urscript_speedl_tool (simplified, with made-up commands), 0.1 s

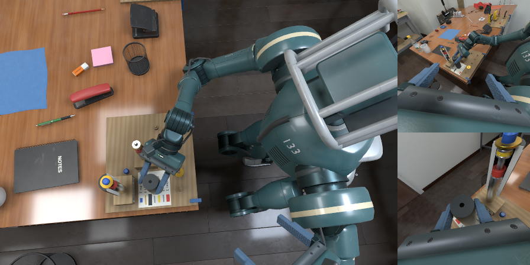R -129 822 112, -40 58 -71, -87 -1 49, 48. L 128 575 -23, -61 51 60, 79 36 50, 110. Base. Camera 952, 1 95 31, 100 -1 0

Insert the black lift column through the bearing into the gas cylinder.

right: speedl(in_tool([0.167, 0.036, -0.145, -0.04, 0.03, 0.09]), a=5)
right: rq_move(165)
left: speedl(in_tool([0.000, 0.000, 0.000, 0.00, 0.00, 0.00]), a=5)
left: rq_move(0)
set_base([0.000, 0.000, 0.00])
